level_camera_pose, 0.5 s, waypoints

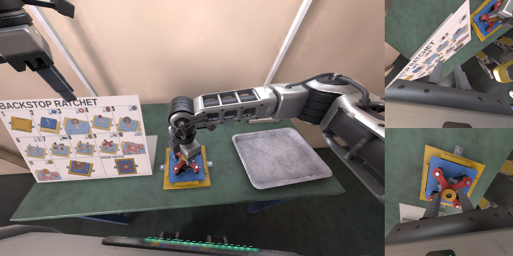R -25 414 217, -1 100 -1, 55 0 -83, 42. L -283 168 248, 0 100 0, 63 1 -78, 30. Base. Head 4 50. Camera 500, 0 77 64, 100 0 0
R494604304499600499555500417042 L429542312500600500563501422030 B500500500 E500500

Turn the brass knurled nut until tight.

R494604304500600499598500481042 E499500
